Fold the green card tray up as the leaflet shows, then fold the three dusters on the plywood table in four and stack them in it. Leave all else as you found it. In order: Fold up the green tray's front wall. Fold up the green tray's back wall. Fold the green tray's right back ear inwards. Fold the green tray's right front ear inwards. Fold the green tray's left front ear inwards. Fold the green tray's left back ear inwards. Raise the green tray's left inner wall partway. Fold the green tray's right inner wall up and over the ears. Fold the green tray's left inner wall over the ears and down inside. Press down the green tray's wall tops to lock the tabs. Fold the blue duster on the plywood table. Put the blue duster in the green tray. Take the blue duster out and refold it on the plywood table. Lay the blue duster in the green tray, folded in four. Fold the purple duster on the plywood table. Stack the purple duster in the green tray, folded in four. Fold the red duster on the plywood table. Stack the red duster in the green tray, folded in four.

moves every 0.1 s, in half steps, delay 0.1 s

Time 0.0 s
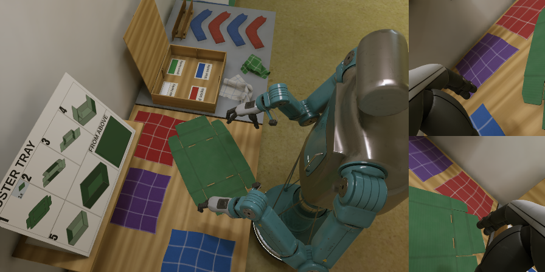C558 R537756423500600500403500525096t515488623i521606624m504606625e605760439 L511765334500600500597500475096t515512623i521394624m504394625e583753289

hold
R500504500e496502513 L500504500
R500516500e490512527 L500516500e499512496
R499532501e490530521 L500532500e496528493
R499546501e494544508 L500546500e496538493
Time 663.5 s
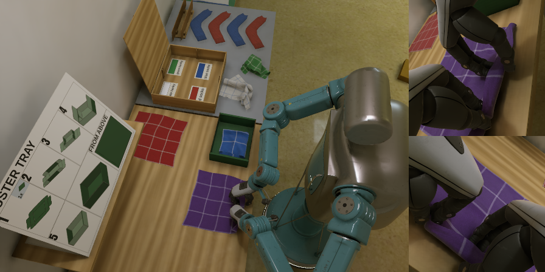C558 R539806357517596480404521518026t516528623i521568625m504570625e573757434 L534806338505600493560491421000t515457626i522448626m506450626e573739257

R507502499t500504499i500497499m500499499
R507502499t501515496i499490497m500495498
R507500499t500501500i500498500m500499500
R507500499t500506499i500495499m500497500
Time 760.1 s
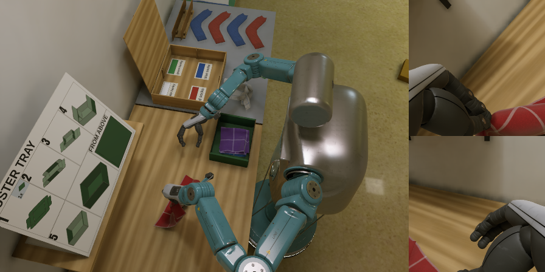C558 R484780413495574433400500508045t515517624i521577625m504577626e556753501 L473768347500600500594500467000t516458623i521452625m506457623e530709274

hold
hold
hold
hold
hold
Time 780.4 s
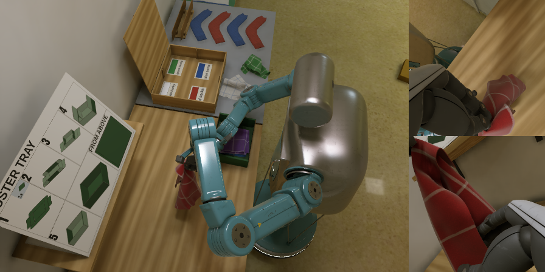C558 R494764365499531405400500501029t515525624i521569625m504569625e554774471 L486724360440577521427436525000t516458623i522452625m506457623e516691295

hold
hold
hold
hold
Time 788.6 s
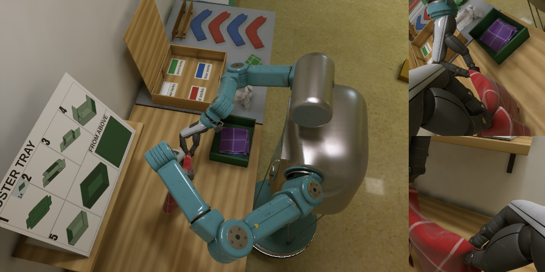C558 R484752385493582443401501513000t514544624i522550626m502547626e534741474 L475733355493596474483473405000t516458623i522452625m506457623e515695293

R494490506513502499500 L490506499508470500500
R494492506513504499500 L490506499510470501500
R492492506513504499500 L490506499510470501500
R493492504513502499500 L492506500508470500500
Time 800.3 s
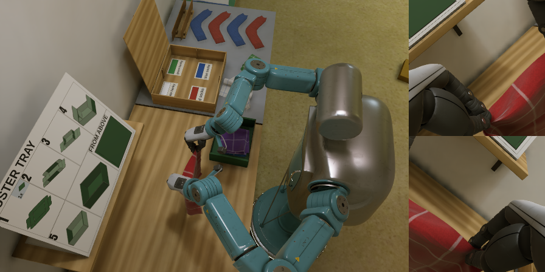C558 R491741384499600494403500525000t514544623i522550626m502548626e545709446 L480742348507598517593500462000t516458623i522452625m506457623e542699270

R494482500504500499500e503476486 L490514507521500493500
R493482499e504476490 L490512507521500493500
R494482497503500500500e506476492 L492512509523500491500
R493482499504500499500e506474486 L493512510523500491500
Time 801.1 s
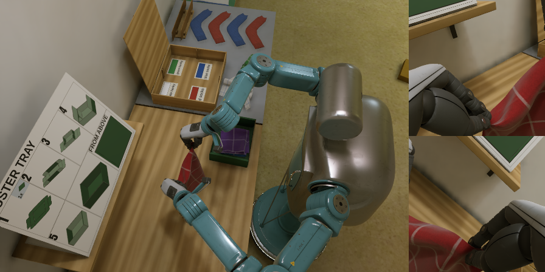C558 R488734384500600499403500525000t514544623i522550626m502548626e547698441 L477747352519587545592500462000t515458623i522452625m506457623e541706268

R493482499503500500500e506478483 L497512517523500491500
R494482500504500499500e507480484 L499512518523500491500
R494484500504500499500e507482484 L500514520523500491500
R493484499504502501500e507482482 L501514518521500493500
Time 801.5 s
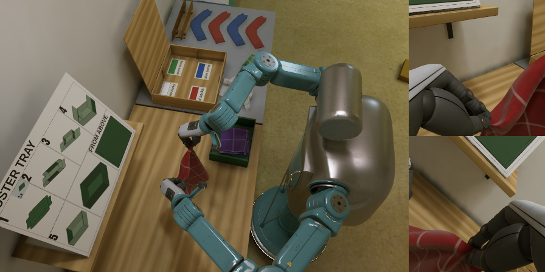C558 R487730383501600502403501525000t514544623i522550626m502548626e549694438 L477749356525577559592500462000t515458623i522452625m506457623e540710268

R493484499504500501500e506486483 L501514518520500491500
R494482497504500499500 L501512518521500490500
R494482497 L501512521520500491500
R493482499503500500500 L503512523520500491500
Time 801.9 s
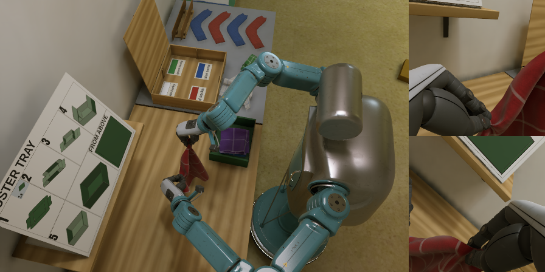C558 R486727383501600505403500525000t514544623i522550626m502548626e550691434 L477751360529567569592500462000t516458623i522452625m506457623e539715269

R493484499504500499500 L504512524521498493500
R493484499504500499500 L504512524520498494500
R494482497 L504510524518500493500
R494482500504500501500 L504510524520500491500
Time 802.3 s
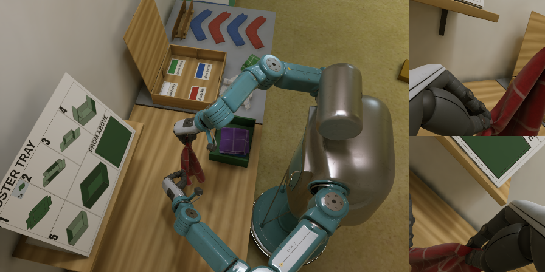C558 R484723383502600507403501525000t514544623i522550626m502548626e551690430 L478754366532552579593500462000t516458623i522452625m506457623e538720270

R494484500506500500500 L506512525520500491500e497546508
R494484497 L506512523518500493500e497548508
L503508514e500532506
L501504507504500499500e500512503
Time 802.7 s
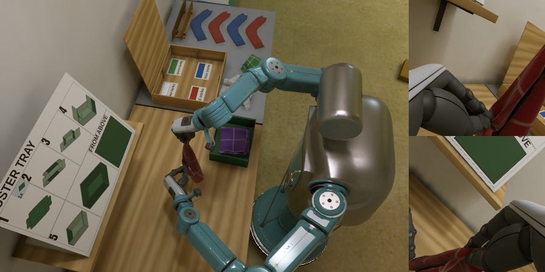C558 R483720383503599510403500525000t514544623i522550626m502548626e552689426 L480755371535539585592500462000t516458623i522452625m506457623e537729272

hold
hold
hold
hold
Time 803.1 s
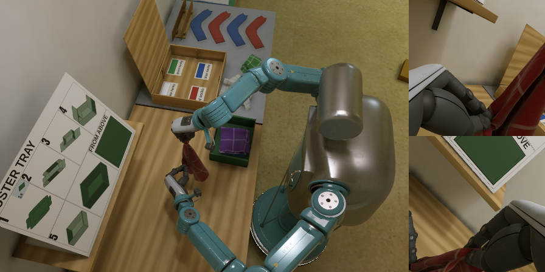C558 R483719383502599510403500525000t514544623i522550626m502548626e552689426 L480756372535537586592500462000t516458623i522452625m506457623e537730272

hold
hold
hold
hold
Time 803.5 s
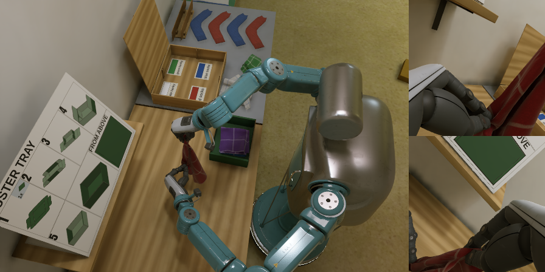C558 R483719383502599510403500525000t514544623i522550626m502548626e552689426 L480756372535537586592500462000t516458623i522452625m506457623e537730272

hold
hold
hold
hold
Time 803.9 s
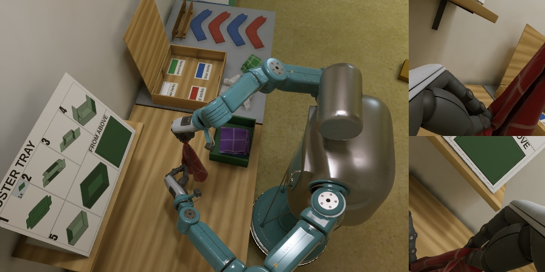C558 R483719383502599510403500525000t514544623i522550626m502548626e552689426 L480756372535537586592500462000t516458623i522452625m506457623e537730272

hold
hold
hold
hold
Lt502478490i497516492m499503498
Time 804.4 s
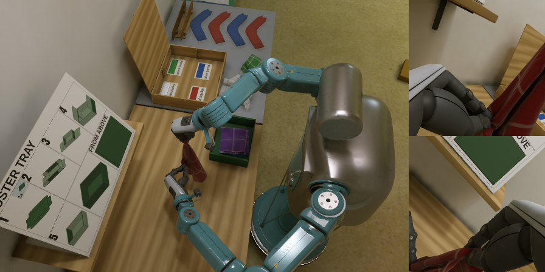C558 R483719383502599510403500525000t514544623i522550626m502548626e552689426 L480756372535537586592500462000t516458623i522452625m506457623e537730272

Lt501493497i499501499m498492501
Lt500513501i500486500m499479503
Lt500520501i500481501m499474503
Lm499482502
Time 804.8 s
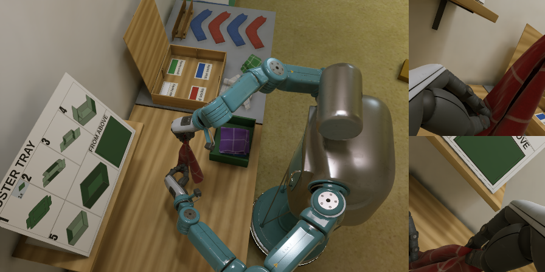C558 R483719383502599510403500525000t514544623i522550626m502548626e552689426 L480756372535537586592500462001t516461623i522445625m505445624e537730272

Li499488500m499489500
hold
hold
hold
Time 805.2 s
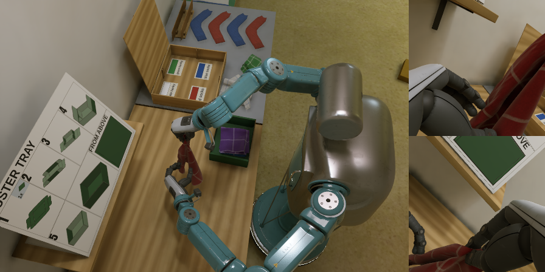C558 R483719383502599510403500525000t514544623i522550626m502548626e552689426 L480756372535537586592500462032t516477624i521430625m504430625e537730272

hold
hold
hold
hold
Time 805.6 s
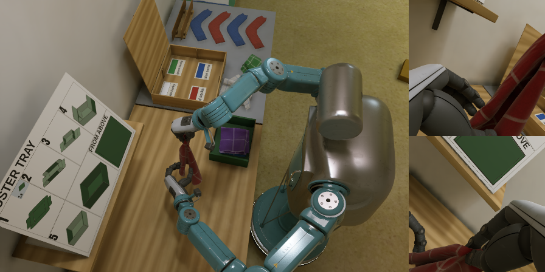C558 R483719383502599510403500525000t514544623i522550626m502548626e552689426 L480756372535537586592500462033t516477624i521429625m504429625e537730272

hold
L500500494
L497500486
L494500477
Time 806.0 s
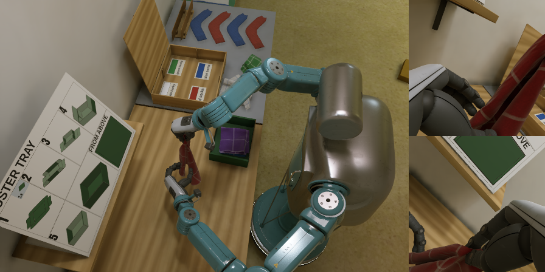C558 R483719383502599510403500525000t514544623i522550626m502548626e552689426 L480756372535537586592500462033t516477624i521429625m504429625e537730272

L493500476e511512491
L494500477
L494500477
L496500479
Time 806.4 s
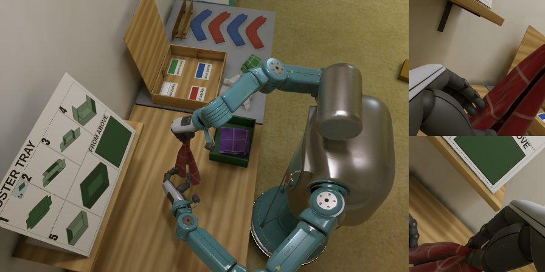C558 R483719383502599510403500525000t514544623i522550626m502548626e552689426 L479756367535537586592500462033t516477624i521429625m504429625e539732270

L496504479503500500500
L496508482504500499500e508520497
L497514483506500497500e507522499
L500518483e507522499
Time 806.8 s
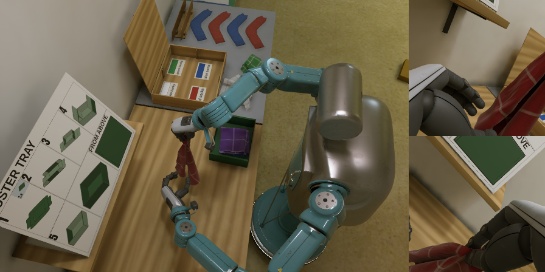C558 R483719383502599510403500525000t514544623i522550626m502548626e552689426 L477757362535535587593500462033t516477624i521429625m504429625e540734269

L500520483504500499500e510522499
L500524483504500499500e508524500
L500526486504500499500e508526503
L500522489504500499500e506522503
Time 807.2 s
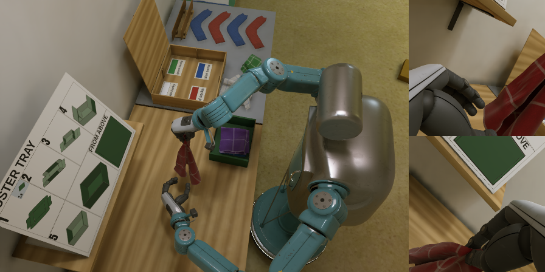C558 R483719383502599510403500525000t514544623i522550626m502548626e552689426 L477761359536532588593500462033t516477624i521429625m504429625e542738269

L500512494e504512501
hold
hold
hold
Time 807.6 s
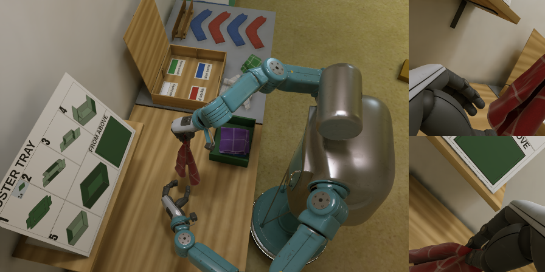C558 R483719383502599510403500525000t514544623i522550626m502548626e552689426 L477764358536531588592500462033t516477624i521429625m504429625e543742269

hold
hold
hold
R501500501501488499500 L503500497
R501500501504478499500 L506500494
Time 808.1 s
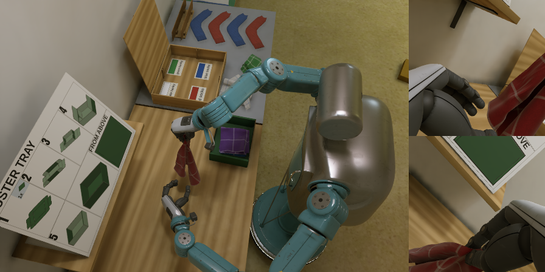C558 R483719383502599510403500524000t514544623i522550626m502548626e552689426 L477763358536531588592500462033t516477624i521429625m504429625e543741269

R503500503504472499500 L507500496e507506496
R506500503503472500500 L507500496e508510497
R506500503503472500500 L507500496e506506497
R503502503503472500500 L507500496e506506497
